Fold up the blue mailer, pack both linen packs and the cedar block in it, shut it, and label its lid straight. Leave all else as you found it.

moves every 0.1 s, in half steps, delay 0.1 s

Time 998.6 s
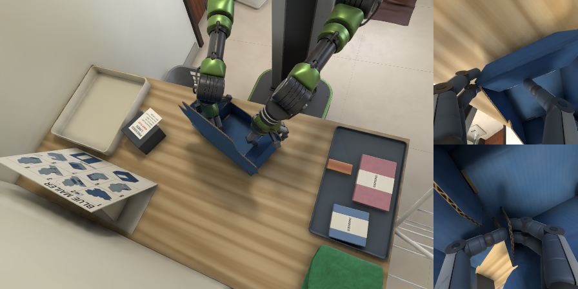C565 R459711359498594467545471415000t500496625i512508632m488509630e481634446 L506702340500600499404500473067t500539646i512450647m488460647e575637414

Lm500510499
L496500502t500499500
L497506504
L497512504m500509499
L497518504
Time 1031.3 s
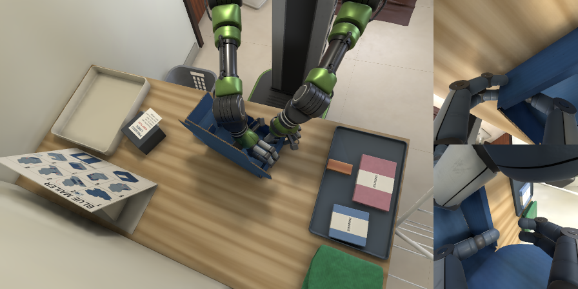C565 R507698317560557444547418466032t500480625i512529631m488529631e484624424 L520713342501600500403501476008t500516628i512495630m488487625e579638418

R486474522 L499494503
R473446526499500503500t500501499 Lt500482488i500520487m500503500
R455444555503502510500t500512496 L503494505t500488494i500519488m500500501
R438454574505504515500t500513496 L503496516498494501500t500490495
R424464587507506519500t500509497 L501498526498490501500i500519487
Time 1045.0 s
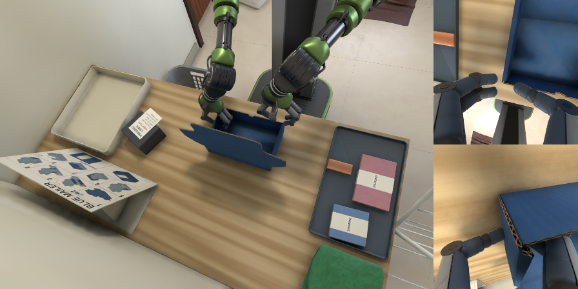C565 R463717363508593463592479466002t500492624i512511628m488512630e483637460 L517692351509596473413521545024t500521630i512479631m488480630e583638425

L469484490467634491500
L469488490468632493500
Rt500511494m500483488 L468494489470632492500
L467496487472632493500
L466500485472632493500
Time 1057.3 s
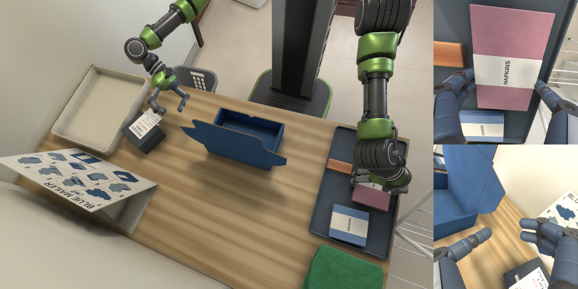C565 R430677360520531407423446466041t500470629i512528630m488529630e470636462 L584715300500600500593500463095t500556645i512444646m488444646e579629387

L501492502
L501482502
L501462502
L501444502
L501430502
L501428502
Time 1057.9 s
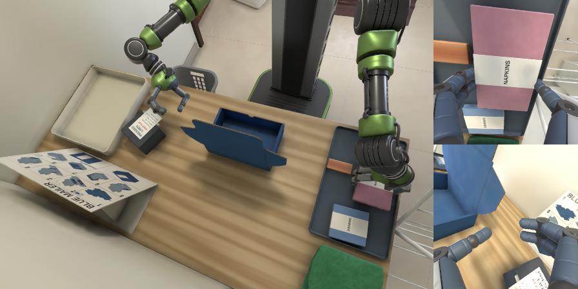C565 R430677360520531407423446466041t500470629i512528630m488529630e470636462 L584709300500600500593500463094t500556645i512444646m488444646e579630389

L501444502
hold
hold
hold
hold
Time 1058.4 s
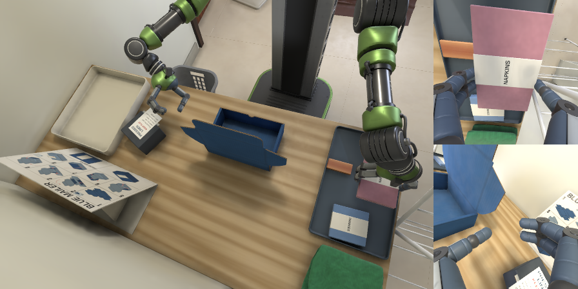C565 R430677360520531407423446466041t500470629i512528630m488529630e470636462 L584701300500600500593500463094t500556645i512444646m488444646e580631391

L482464513501514497500
L459436526502530495500
L427432546505544496500
L400450565505552497500
L381472577506556499500
L375486582506558499500
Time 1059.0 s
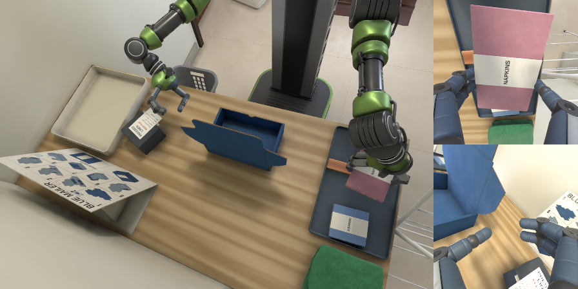C565 R430677360520531407423446466041t500470629i512528630m488529630e470636462 L575693305502600502584499446094t500556645i512444646m488444646e578634398

L373492583506558499500
L371494584505558502500
L371494584505558502500
L371496584504560503500
L371496584504560503500
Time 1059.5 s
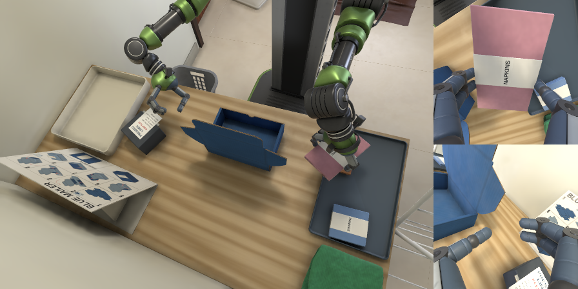C565 R430677360520531407423446466041t500470629i512528630m488529630e470636462 L550691321504600504557501418094t500556645i512444646m488444646e576637411

L371496582504560503500
L370498580503560505500
L367500575503560505500
L365502569501560506500
L361506562501560506500
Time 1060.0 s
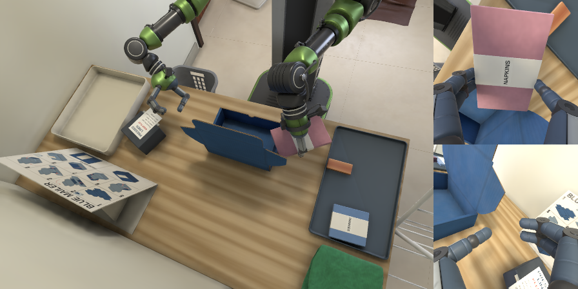C565 R430677360520531407423446466041t500470629i512528630m488529630e470636462 L525690337505600504520503402094t500556645i512444646m488444646e576637417

L359510554499560507500
L355512545497560508500
L354516539497560508500
L361520533495556509500
L398544522496540506500
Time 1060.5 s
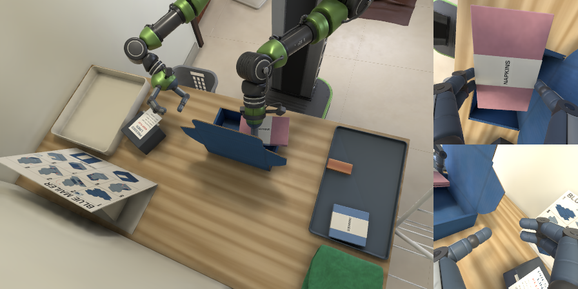C565 R430677360520531407423446466041t500470629i512528630m488529630e470636462 L497693347502600502479502402094t500556645i512444646m488444646e568636415

L441572511
L476592500
L494600496
L500586496
L504566498
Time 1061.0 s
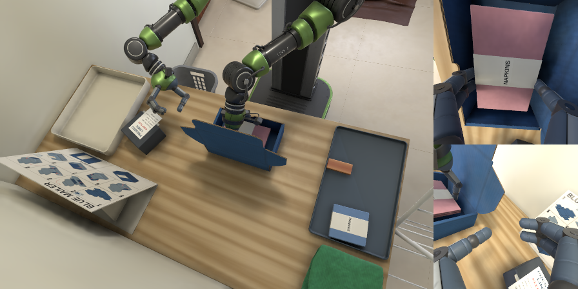C565 R430677360520531407423446466041t500470629i512528630m488529630e470636462 L483706349501600500462500407094t500556645i512444646m488444646e561634412

L502538499
L503520501
hold
hold
hold
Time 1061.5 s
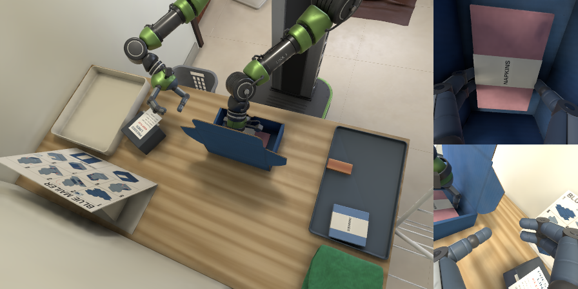C565 R430677360520531407423446466041t500470629i512528630m488529630e470636462 L483715349500600500463500407094t500556645i512444646m488444646e559633410

L503498501
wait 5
R517498532 Lt500492501i500507501m500508501
R533498564 L503494501t500501500i500500501m500500501
R544498592 L504460503t500501500i500498500m500499500
R547498597 L505420502t500502500i500498500m500498500
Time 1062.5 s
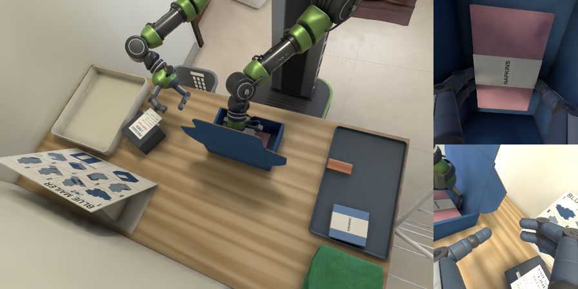C565 R432677363520531407423446466041t500470629i512528630m488529630e473637464 L483715349500600500463500407096t500557645i512443647m488443646e559633410

R537498573 L504384505t500503500i500497500m500497500
L512372506500498500500t500507500i500494500m500493500
L546390504503482496500t500506500i500496500m500495500
L585418502505466493500t500503500
L618444492507450492500
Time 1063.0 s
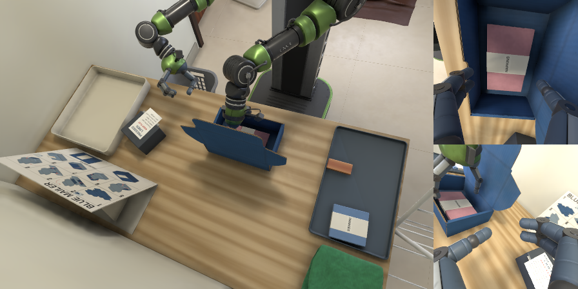C565 R438677376519531407423446466041t500470629i512528630m488529630e482638472 L485696349500600500464500407109t500564645i512438647m488437646e563635413

L636462484506442490500
L642474472505438491500
L642484463504436489500
L640494453502434490500
L639500447502434490500
